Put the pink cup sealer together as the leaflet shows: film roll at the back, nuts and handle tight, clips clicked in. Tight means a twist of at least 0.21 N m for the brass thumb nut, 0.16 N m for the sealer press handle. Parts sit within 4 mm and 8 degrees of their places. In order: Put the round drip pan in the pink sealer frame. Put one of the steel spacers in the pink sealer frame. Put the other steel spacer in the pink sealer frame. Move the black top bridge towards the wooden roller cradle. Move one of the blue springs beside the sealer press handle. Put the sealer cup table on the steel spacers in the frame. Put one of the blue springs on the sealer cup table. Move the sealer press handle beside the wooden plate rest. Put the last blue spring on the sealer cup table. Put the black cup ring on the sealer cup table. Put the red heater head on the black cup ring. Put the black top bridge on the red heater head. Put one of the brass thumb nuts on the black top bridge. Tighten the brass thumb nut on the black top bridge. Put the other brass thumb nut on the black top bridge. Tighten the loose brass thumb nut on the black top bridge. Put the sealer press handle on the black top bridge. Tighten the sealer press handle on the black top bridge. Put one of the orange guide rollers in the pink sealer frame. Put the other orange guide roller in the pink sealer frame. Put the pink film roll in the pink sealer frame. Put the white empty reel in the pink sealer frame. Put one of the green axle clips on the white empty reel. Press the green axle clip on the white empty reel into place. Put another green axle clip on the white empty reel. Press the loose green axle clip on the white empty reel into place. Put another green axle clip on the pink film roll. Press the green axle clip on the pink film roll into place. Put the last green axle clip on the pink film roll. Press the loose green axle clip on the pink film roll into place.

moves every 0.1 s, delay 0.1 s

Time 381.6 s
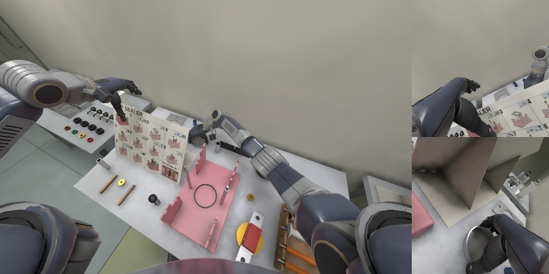C552 R489665368500600500400500510085t515495624i521594625m504596625r488594622l473594607e554604303 L433580348506597525475526407096t515512623i521394624m504394625r487393622l472396602e374564255 E500552

Rt501527501i500490501m500495500
Rt501529500i500487501m500493500r500497500
Ri499485501m500491500r500496500l499502500
Rt500526500m500490500
Rr501495500
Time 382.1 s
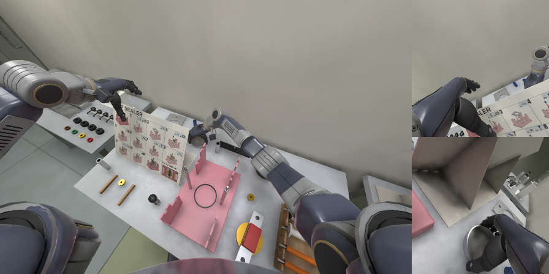C552 R489665368500600500400500510081t516500625i521595626m504597625r487594622l473591608e553604303 L433580348506597525475526407096t515512623i521394624m504394625r487393622l472396602e374564255 E500552

Rt499526500
R501497499
R501485499e506495504
R501470499
R501458499
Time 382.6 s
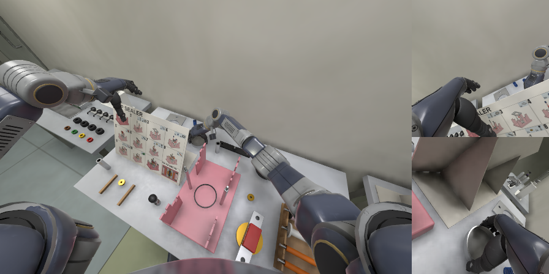C552 R489661368500600501400500510081t516499625i521594626m503597625r487593621l472592608e556603304 L433580348506597525475526407096t515512623i521394624m504394625r487393622l472396602e374564255 E500552

R501452499
R501450499
R501451499
R501451499
R501451499t498527500m501491500e503479511
